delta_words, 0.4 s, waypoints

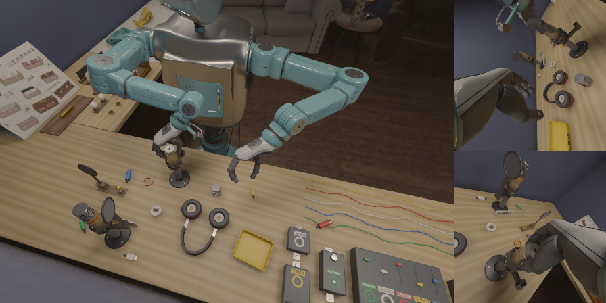R -202 631 459, 0 100 1, -97 0 -24, 33, tips 15 22 124, 21 69 125, 4 70 125. L 57 592 344, -8 92 -39, 97 17 20, 42, tips 15 -18 125, 21 -75 126, 4 -76 125. Base. Camera 823, 0 80 60, 100 0 0

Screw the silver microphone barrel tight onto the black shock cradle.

R left 1 tipaway 0 close 14t501503500i500498500m500499499 L left 1 down 1 away 1 tipaway 0t500500500i500500500m500500500 B500500500
